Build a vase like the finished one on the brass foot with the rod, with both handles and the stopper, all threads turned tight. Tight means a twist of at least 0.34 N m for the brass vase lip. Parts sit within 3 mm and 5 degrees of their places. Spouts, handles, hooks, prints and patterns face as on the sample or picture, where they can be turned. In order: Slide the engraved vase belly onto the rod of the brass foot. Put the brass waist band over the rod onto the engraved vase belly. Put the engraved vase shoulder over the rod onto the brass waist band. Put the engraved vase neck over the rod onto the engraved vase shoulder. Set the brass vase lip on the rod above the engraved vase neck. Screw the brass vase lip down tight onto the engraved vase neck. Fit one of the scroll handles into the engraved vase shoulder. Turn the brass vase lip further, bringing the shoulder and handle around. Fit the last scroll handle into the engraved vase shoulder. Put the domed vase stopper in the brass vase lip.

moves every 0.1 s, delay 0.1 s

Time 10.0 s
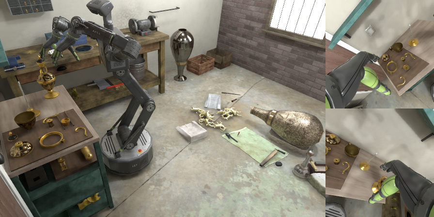C536 R314649607500600500407500462096t515488623i521606624m504606625r487607622l472604602e307615689 L366628538501600501593499538096t515512623i521394624m504394625r487393622l472396602e459608536

B528546459
B524540465
B520533471
B514524479
B508515487
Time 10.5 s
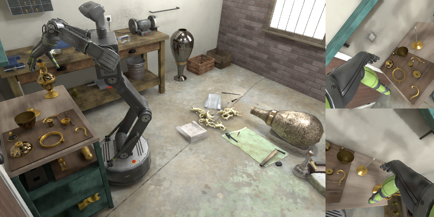C536 R304650595500600500403500475096t515488623i521606624m504606625r487607622l472604602e308615677 L346628519501600501597499525096t515512623i521394624m504394625r487393622l472396602e437607503

hold
hold
hold
hold
hold
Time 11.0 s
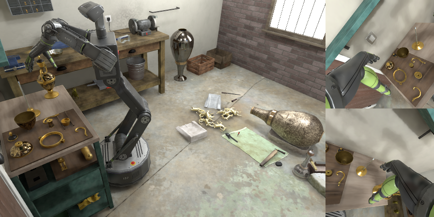C536 R303649596500600500403500476096t515488623i521606624m504606625r487607622l472604602e308614675 L345627519501600501597499524096t515512623i521394624m504394625r487393622l472396602e433607499

hold
hold
hold
hold
L501498503
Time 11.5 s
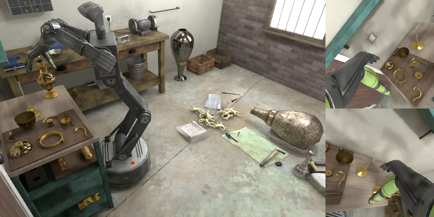C536 R303650594500600500403500476096t515488623i521606624m504606625r487607622l472604602e308615675 L344628518501600501597499524096t515512623i521394624m504394625r487393622l472396602e433608498

R501499501 Lr500503501
Li501500500m501500500r500525500l501510505
Li502500500m502500500r501555484l504540505
Li502500500r502559458l507562484
Lr502538446l506552457
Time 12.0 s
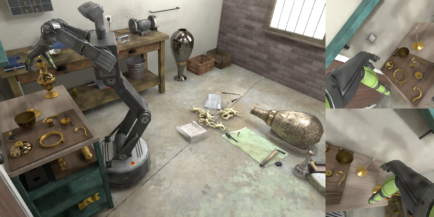C536 R303650594500600500403500476096t515488623i521606624m504606625r487607622l472604602e308615674 L344628518501600501597499524096t515512623i522395624m505394625r488435615l474423610e433608498

Lr502513462l503525456
Ll500503475
L501499501r500500496l500500493
Lr500500498l501500498
Ll501500498e504495504
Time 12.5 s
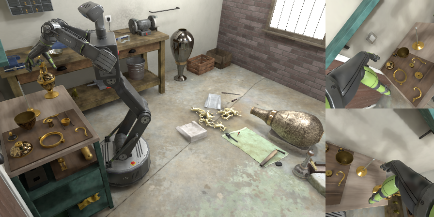C536 R303650595500600500403500476096t515488623i521606624m504606625r487607622l472604602e308615675 L344628518501600501597499524096t515512623i523394624m506394625r490460567l478462563e433608498

Le507490508
L501499502t500497501i501504501m500504500l500499497e508488509
L498504503500501501500t500488501i501515501m500512500e504495504
L494511504499503502500m500512500
L488520504499506504500t500487500i500511500m500512500
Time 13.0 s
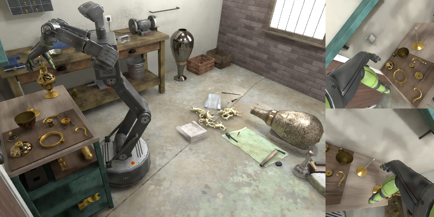C536 R303649595500600500403500476096t515488623i521606624m504606625r487607622l472604602e308614675 L343629519500600501597500523087t515505625i524405626m506402625r490460566l479461560e436604501

L483527505499508506500t500489500i500511500m500512500
L480532506499510506500t500487500i500512500m500512500
L479534506499510506500t500486500i500511500m500512500
L479535507499510507500t500489500i500512500m500512500
L479535508500510508500t500490500i500512500m501512500
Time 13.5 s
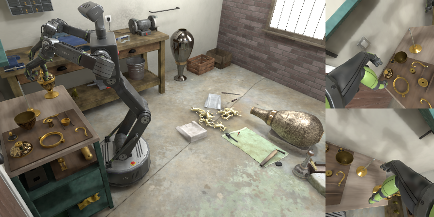C536 R303650594500600500403500476096t515488623i521606624m504606625r487607622l472604602e308615674 L332646521490599500599510506050t515486624i524422626m506420625r490460566l479461559e431615495

L479534507500510508500t500491500i500506500m501511500
L479535506500510507500t500492500i500505500m500505500e484541490
L478535506500510507500t500497500m500503500e484546492
L478534506500510507500e484547494
L478534505501510507500t501491498i499505499m500506499r500500499l500500499e485545499
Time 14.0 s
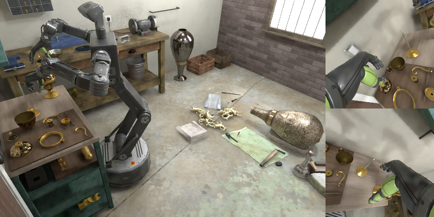C536 R303649594500600500403500476096t515488623i521606624m504606625r487607622l472604602e308614675 L320665524477597504597523488028t515475624i524433626m506432625r490460566l479461559e424635489

L478534506501510507500t500498500i499500500m500501500r500499500l501500500e488543501
L479535505501510507500i500499500r500500501l500500501
L479534506501510507500r500500501l500500501
L479534505502510507500
L478535505502510507500
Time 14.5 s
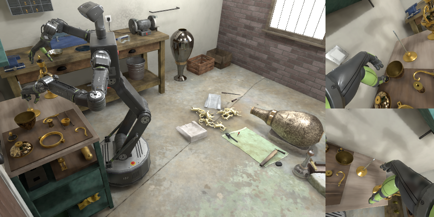C536 R303650594500600500403500476096t515488623i521606624m504606625r487607622l472604602e308615675 L308684527467594512589535470025t515473624i524433626m507433625r490460566l479461560e416658490

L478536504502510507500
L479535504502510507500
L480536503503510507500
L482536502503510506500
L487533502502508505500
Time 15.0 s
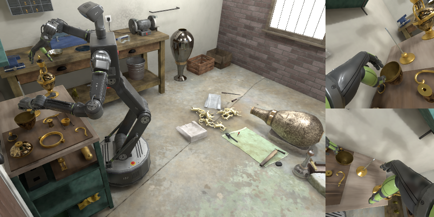C536 R303650594500600500403500476096t515488623i521606624m504606625r487607622l472604602e308614675 L296704530459588524577547457025t515473624i524433626m507433625r490460566l479461560e408678497

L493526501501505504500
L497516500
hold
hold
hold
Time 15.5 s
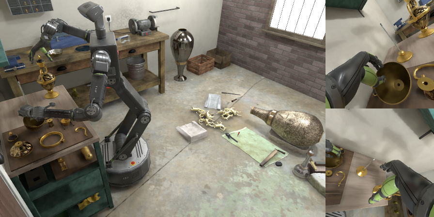C536 R303650594500600500403500476096t515488623i521606624m504606625r487607622l472604602e308614674 L292714530457586529572552453025t515473624i524433626m506433625r490460566l479461560e404688504

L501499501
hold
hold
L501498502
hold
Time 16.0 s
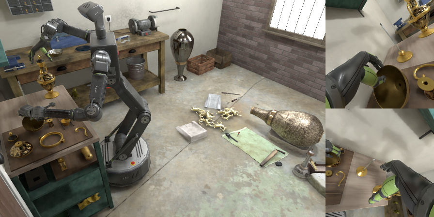C536 R303650594500600500403500476096t515488623i521606624m504606625r487607622l472604602e308614674 L292714530457586529572552453025t515473624i524433626m506433625r490460566l479461560e404687504

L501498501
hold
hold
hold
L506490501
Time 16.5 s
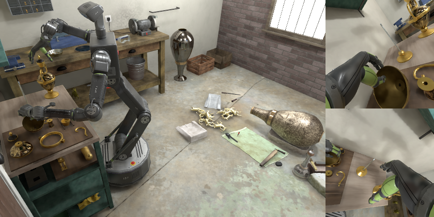C536 R303650594500600500403500476096t515488623i521606624m504606625r487607622l472604602e308614674 L292714530457586529572551453025t515473624i524433625m506433625r490460566l479461560e404687504

L513483499
L528485496499501500500
L542492494
L549497493500501500500
L550499492
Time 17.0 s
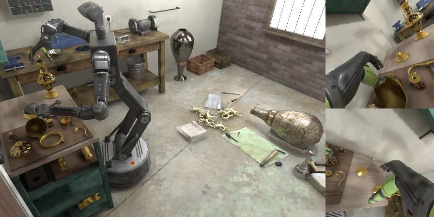C536 R303650594500600500403500476096t515488623i521606624m504606625r487607622l472604602e308614674 L306709527457586528572551452026t515474625i524433625m506433625r490460566l479461560e415682500

L550499490
L547499489500501499500e542491509
L535509490e529500511
L520519493e514509511
L509515496e505509507
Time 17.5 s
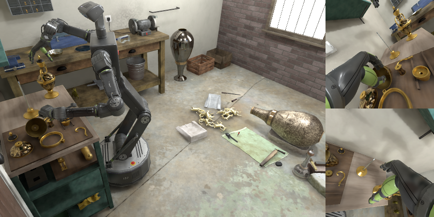C536 R303650595500600500403500476096t515488623i521606624m504606625r487607622l472604602e308614675 L329712521458586529571551452026t515474625i524433625m506433625r490460566l479461560e437676502

Le501504503
hold
hold
hold
L501499501
L500503501
